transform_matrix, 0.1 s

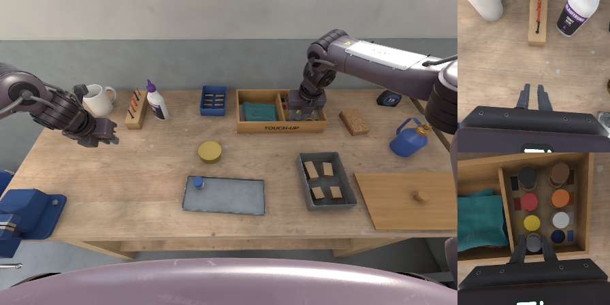R 650 -248 56, 14 0 -99, 0 -100 0, 31. L 509 361 105, 33 -1 -94, -1 -100 0, 16. Base. Head 0 56. Camera 128 1 610, 55 0 -83, 0 -100 0
right matrix: 0.991 0.003 0.137 0.650 0.004 -1.000 0.000 -0.248 0.137 0.001 -0.991 0.056; gripper: 0.031
left matrix: 0.942 -0.007 0.334 0.509 -0.005 -1.000 -0.006 0.361 0.334 0.004 -0.942 0.105; gripper: 0.016
base: 0.000 0.000 0.000
head: -0.001 0.978

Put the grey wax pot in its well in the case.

right matrix: 0.991 0.004 0.137 0.650 0.004 -1.000 -0.001 -0.249 0.137 0.001 -0.991 0.051; gripper: 0.026
left matrix: 0.942 -0.007 0.334 0.509 -0.005 -1.000 -0.005 0.361 0.335 0.003 -0.942 0.105
